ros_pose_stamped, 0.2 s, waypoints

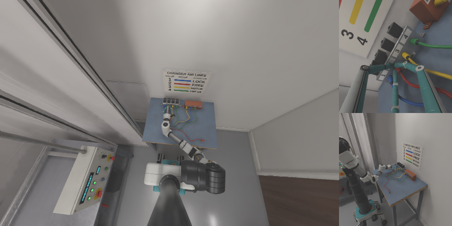R 669 75 50, 95 0 -30, -30 1 -95, 9, tips 0 -14 200, 8 -2 200, -9 5 200. Base. Camera 35 3 1150, 45 4 -89, 9 -100 0
pose: {position: {x: 0.6686, y: 0.0749, z: 0.0497}, orientation: {x: -0.569, y: 0.572, z: -0.416, w: 0.420}}
gripper: {position: 0.0089}
thumb: {thumb_x: 0.0000, thumb_y: -0.0137, thumb_z: 0.1999}
index: {index_x: 0.0079, index_y: -0.0020, index_z: 0.1998}
middle: {middle_x: -0.0094, middle_y: 0.0052, middle_z: 0.2002}
base: {forward: 0.0000, left: 0.0000, turn_left: 0.000}

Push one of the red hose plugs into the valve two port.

pose: {position: {x: 0.6730, y: 0.0741, z: 0.0491}, orientation: {x: -0.568, y: 0.573, z: -0.416, w: 0.418}}
gripper: {position: 0.0076}
thumb: {thumb_x: 0.0000, thumb_y: -0.0140, thumb_z: 0.1994}
index: {index_x: 0.0034, index_y: 0.0126, index_z: 0.1962}
middle: {middle_x: -0.0030, middle_y: 0.0046, middle_z: 0.1967}
base: {forward: 0.0000, left: -0.0001, turn_left: 0.000}
